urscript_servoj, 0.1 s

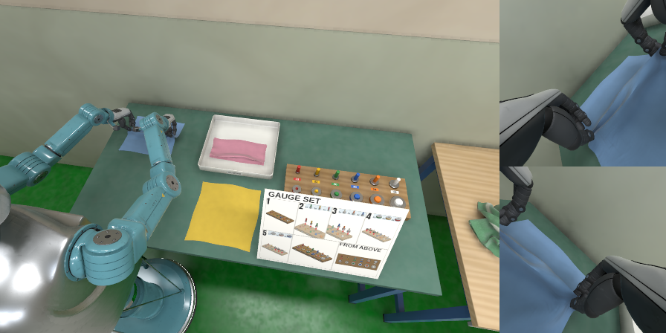R joints 57 -1 -37 53 7 -64 34, 665 -82 882, 3 0 -100, 100 -2 3, 0, tips 16 32 124, 21 46 124, 5 46 125. L joints 57 6 -36 55 20 -59 19, 671 121 881, 3 -1 -100, -99 15 -3, 8, tips 15 -35 124, 21 -58 126, 4 -59 125. Torso joints 339. Base. Camera -23 -577 1834, 51 10 -86, 17 -99 -2
servoj([0.9934, -0.0101, -0.6474, 0.9222, 0.1271, -1.1147, 0.5903]) # right
rq_move(255) # right
set_thumb([0.016, 0.032, 0.124]) # right
set_index([0.021, 0.046, 0.124]) # right
set_middle([0.005, 0.046, 0.125]) # right
servoj([0.9887, 0.1103, -0.6353, 0.9546, 0.3466, -1.0383, 0.3278]) # left
rq_move(233) # left
set_thumb([0.015, -0.035, 0.124]) # left
set_index([0.021, -0.058, 0.126]) # left
set_middle([0.004, -0.059, 0.125]) # left
set_torso([0.339])
set_base([0.000, 0.000, 0.0000])

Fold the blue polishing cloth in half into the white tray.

set_thumb([0.016, 0.042, 0.122]) # right
set_index([0.020, 0.040, 0.122]) # right
set_middle([0.004, 0.043, 0.123]) # right
servoj([0.9839, 0.1112, -0.6344, 0.9561, 0.3389, -1.0370, 0.3375]) # left
rq_move(163) # left
set_thumb([0.015, -0.022, 0.124]) # left
set_index([0.021, -0.072, 0.126]) # left
set_middle([0.004, -0.073, 0.125]) # left
set_base([0.000, 0.000, -0.0001])
